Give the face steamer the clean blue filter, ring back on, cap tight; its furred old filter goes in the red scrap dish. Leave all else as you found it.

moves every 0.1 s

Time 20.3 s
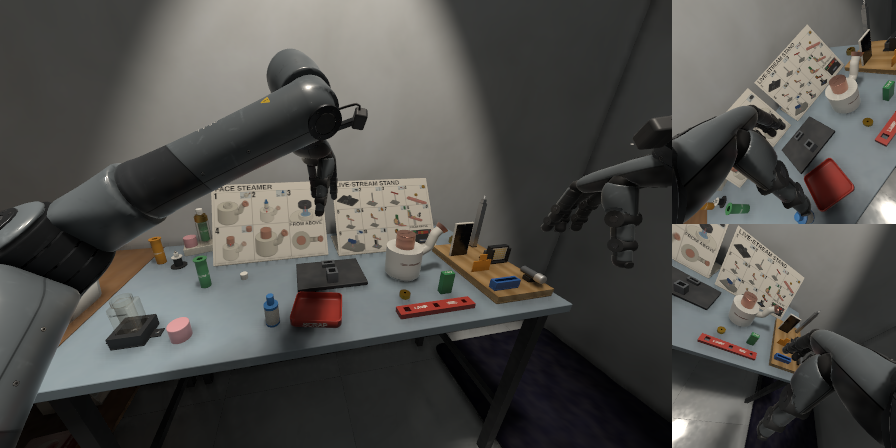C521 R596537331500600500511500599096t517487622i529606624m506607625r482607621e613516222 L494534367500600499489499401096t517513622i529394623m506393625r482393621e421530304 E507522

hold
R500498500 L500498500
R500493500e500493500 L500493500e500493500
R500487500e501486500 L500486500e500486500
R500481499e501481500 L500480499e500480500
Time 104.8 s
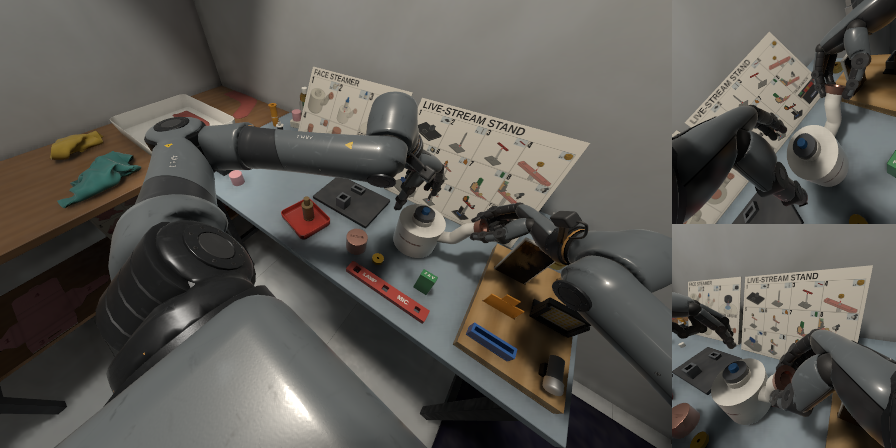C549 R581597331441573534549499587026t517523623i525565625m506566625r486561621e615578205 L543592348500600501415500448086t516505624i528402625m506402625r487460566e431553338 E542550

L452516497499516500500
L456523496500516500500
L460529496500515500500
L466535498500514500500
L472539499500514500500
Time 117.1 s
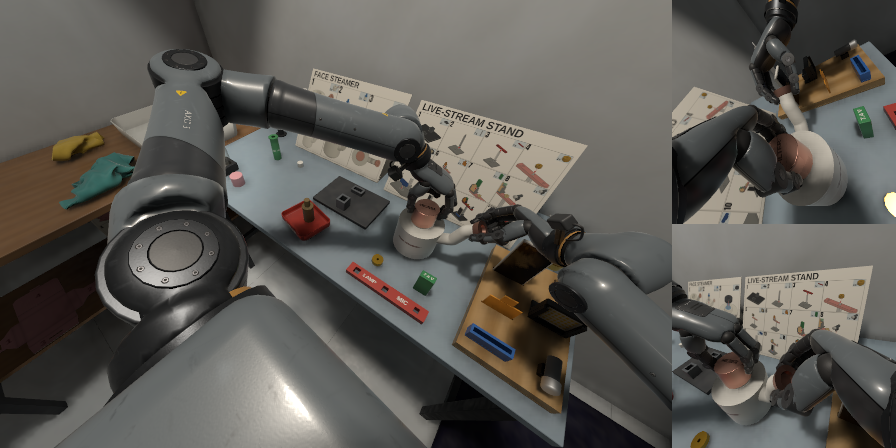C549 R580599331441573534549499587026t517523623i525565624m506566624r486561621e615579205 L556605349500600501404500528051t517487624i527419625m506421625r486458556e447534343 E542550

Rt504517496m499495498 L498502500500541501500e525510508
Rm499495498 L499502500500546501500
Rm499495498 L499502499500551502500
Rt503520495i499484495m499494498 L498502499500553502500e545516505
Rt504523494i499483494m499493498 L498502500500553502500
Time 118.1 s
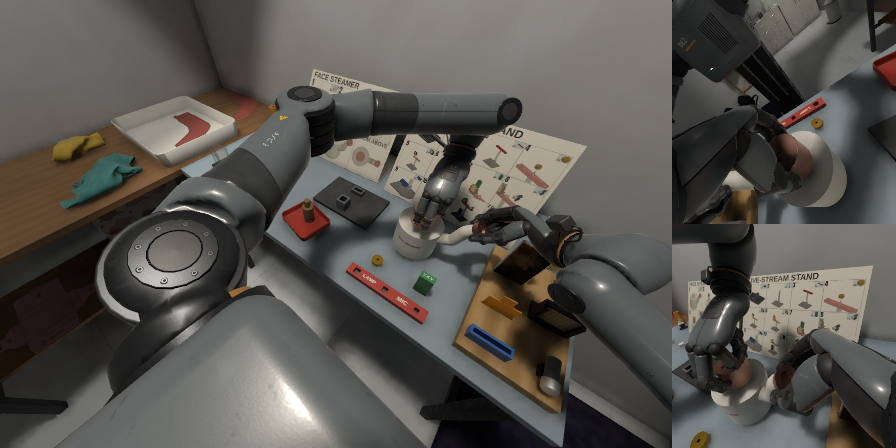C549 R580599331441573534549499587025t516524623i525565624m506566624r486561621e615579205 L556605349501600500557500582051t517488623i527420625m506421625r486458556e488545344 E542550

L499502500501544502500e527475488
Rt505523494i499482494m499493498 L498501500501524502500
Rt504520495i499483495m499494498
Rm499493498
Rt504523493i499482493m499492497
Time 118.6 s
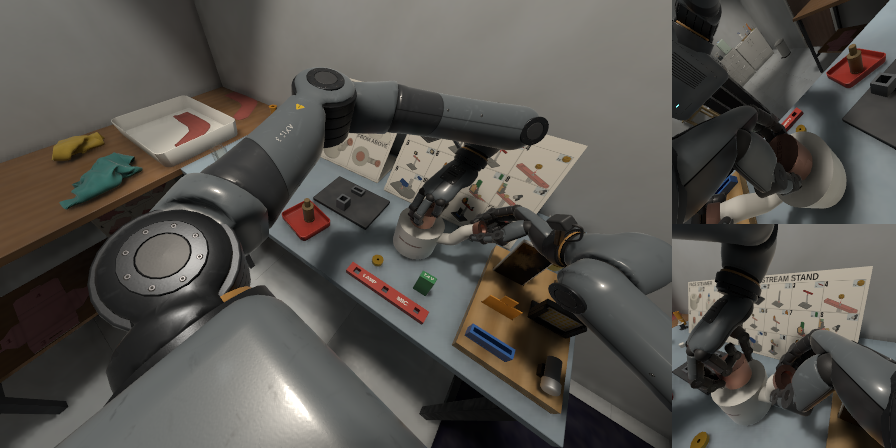C549 R580599331441573534549499587025t517524623i525565625m506566625r486561621e615579205 L556605349500600500579500561051t517488623i527420625m506421625r486458556e495539341 E542550

Rt504525493i499481493m499492497 Lt501480498i500509499m500510498
Rm499492497 Lt500497500i500502500m500502500
Rm499492497 Lt500501500i500499500m500499500
Rt504519495i499484495m499494498 Lt500501500i500498500m500498500
Rt504516496i499486495m499495498 Lt501501500i500497500m500498500
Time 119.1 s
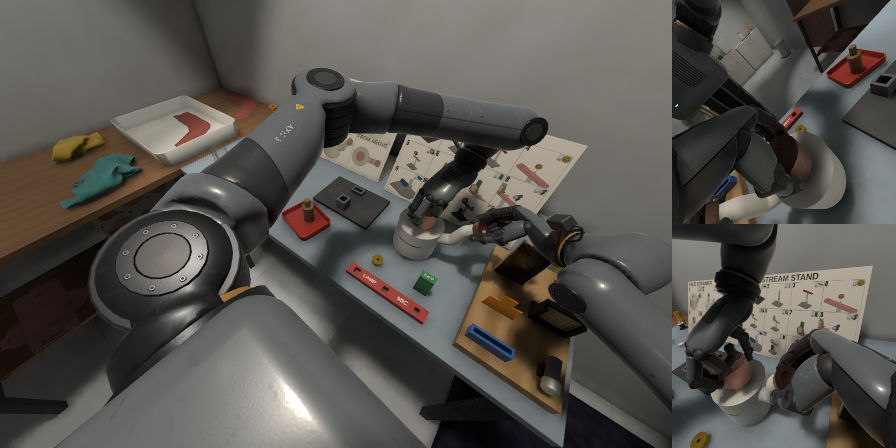C549 R581599331441573534549499587025t517524623i525565624m506566625r486561621e615579205 L555605349499600500579500561055t516491623i527419625m506420625r486458556e495539341 E542550

Rm499495498 Lt501501500i500497500m500497500
Rt504518496i499485495m499495498 L500500500t501506500i501493500m500493500r500501503
Rt504521495i499484495m499494498 Lt501509500i501491500m500490500r500502506
Rt504524493i499482493m499493497 Lt500506500i501494500r500502508
Rt504526492m499493497 Lt500502500m500496500
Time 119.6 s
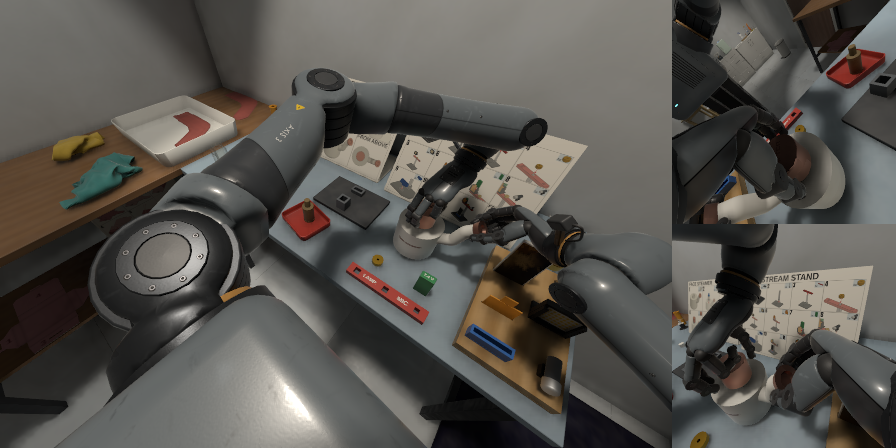C549 R581599331441573534549499587025t517524623i525565624m506566624r486561621e615579204 L555606349499600500579500561073t517499624i528409625m506409625r487460563e495539341 E542550

Ri499481493m499493497 L500500499500492499500r500500504
Rt504520495i499484495m499494498 L500500499500472499500t500499500r500500503
Rt504516497i499486496m499495499 L499500500500455500500e479498507
Rm499495498 L499499501499449500500
Rt504519495i499484495m499494498 L499499501499448499500e464493509
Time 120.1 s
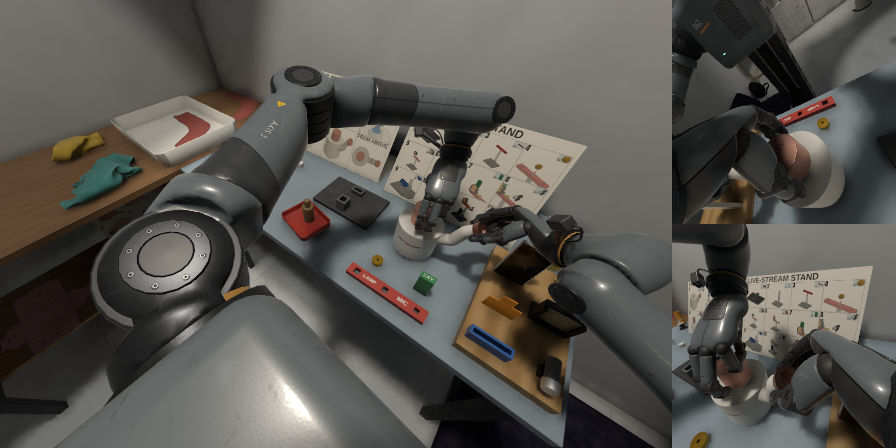C549 R581599331441573534549499587026t517523623i525565625m506566625r486561621e615579204 L555606349499600500533500594072t517498624i528409625m506409625r487460567e487539344 E542550

Rt504523494i499483494m499493498 L499499500500448499500
Rt504526492i499481493m499493497 L500499500500448499500
Rm499493497 L500499500500448499500e454488502
Rm499493497 L499499500500448499500
Rt504519495i499484495m499494498 L499499499500448498500e458480494
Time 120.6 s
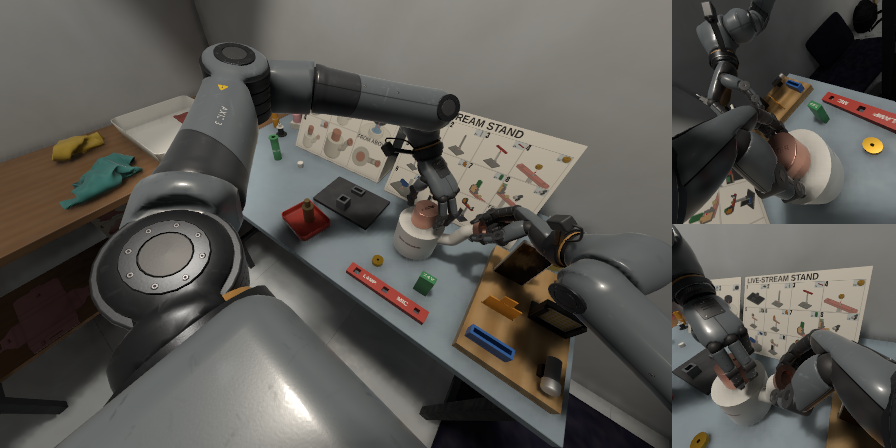C549 R581599331441573534549499587025t517524623i525565624m506566624r486561621e615579204 L555606349498600501432498574072t517498624i528409625m506409625r487460567e464533345 E542550

Rt504515496i499486495m499495498 L499499499500451498500
Rm499495498 L499499499500458498500
Rt504519495i499484495m499494498 L500499499500465499500e484479491
Rt504523494i499483494m499494498 L500499500500468499500e492476490
Rt504526493i499482494m499493498 L500499500500470499500
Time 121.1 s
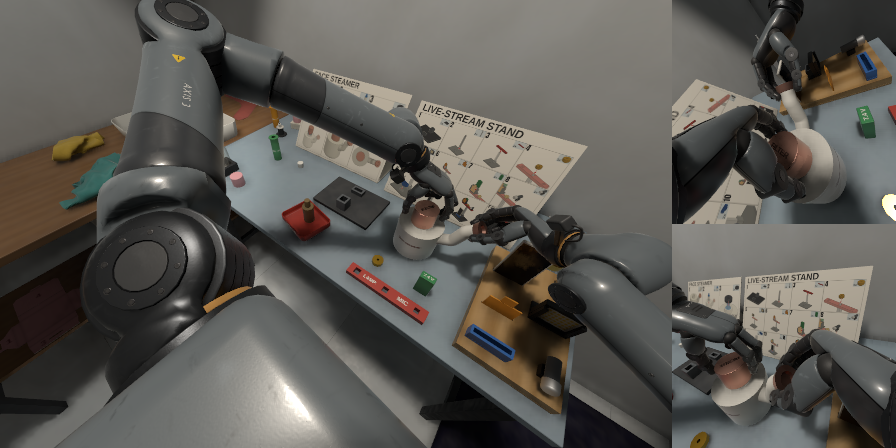C549 R581599331441573534549499587025t517523623i525564624m506565624r486561621e615579204 L555606349498600500401498516072t517498624i528409625m506409625r487460567e452521340 E542550

Rm499493498 L500500497500472499500e491495496
Ri499482493m499493497 L500500497500474499500e488511502
Rt504523493i499482493m499493497 L499500498500470499500e488522505
Rt504516496i499486495m499495498 L499500500501462499500e494525506
Rm499495498 L500499500501455499500
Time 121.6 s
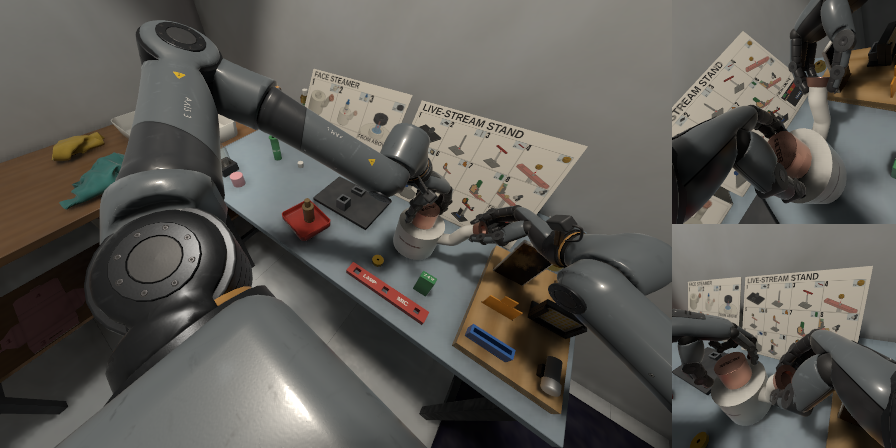C549 R581599331441573534549499587025t517524623i525565624m506566624r486561621e615579204 L555606349499600500413499450072t517498624i528409625m506409625r487460567e448526341 E542550

Rm499495498 L502499499500451499500
Rt503518495i499486495m499495498 L502499499500449499500
Rt503521495i499484495m499494498 L501500500501448500500
Rt504524494i499482494m499493498 L500500500501448500500e549502504
Rt504522495i499484495m499494498 L500500499500448500500
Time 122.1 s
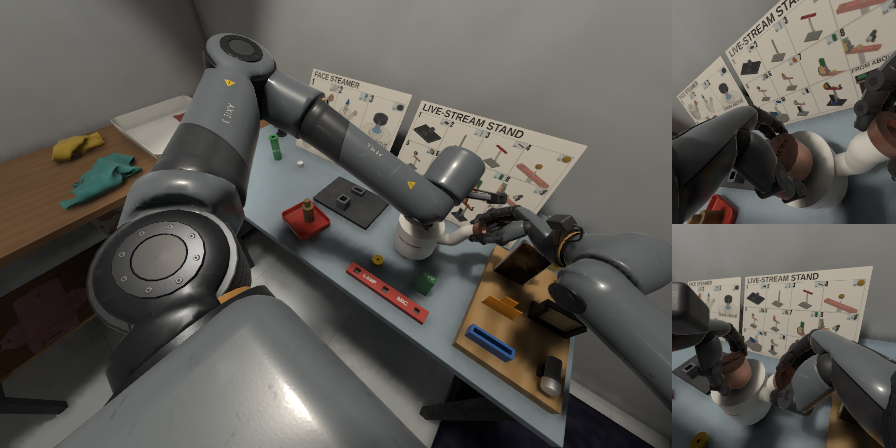C549 R581599331441573534549499587025t517524623i525565624m506566624r486561621e615579204 L555606349501600500483500401072t517498624i528409625m506409625r487460567e465530345 E542550

Rt503516496i499486495m499495498 L500499498500453501500e546497497
Rm499495498 L500500498500472502500
Rt504518496i499485495m499495498
Rt504517496i499486496m499495498
Rt504520495i499485495m499495498
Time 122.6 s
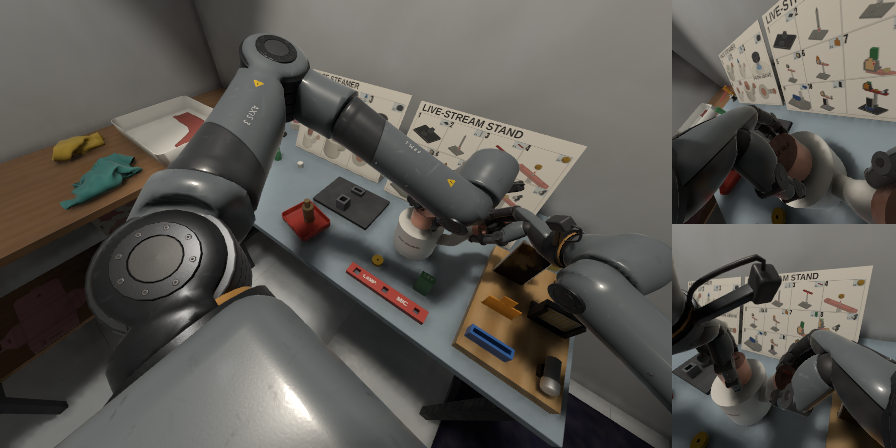C549 R581599331441573534549499587025t517523623i525565624m506566624r486561621e615579204 L555606349500600500527500404072t517498624i528409625m506409625r487460567e478530344 E542550

Rt504523494i499483494m499494498 L499500499500500500500
Rt504526492i499482493m499493497 L500500499t500499500
Rt504522494i499484494m499494498 Lt500495500i500505500m500505500
Rt504524493i499482493m499493497
Rt503516496i499486495m499495498 Lt500495500i500505500m500505500
